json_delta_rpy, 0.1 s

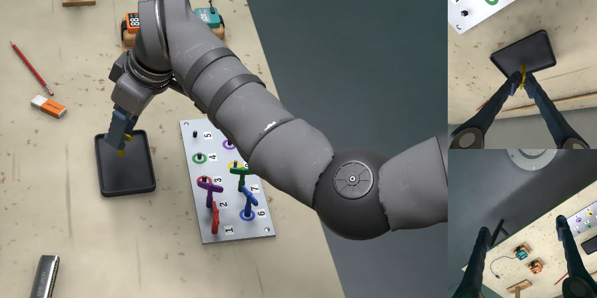R 400 -235 1036, 0 0 -100, 15 99 0, 124. L 712 54 869, 33 -9 -94, 28 96 0, 6. Camera 471 837 1678, 7 -69 -72, -99 -15 5

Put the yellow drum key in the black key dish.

{"left": {"position": {"x": -0.4, "y": -0.2, "z": -3.7}, "grip": 0.00}}
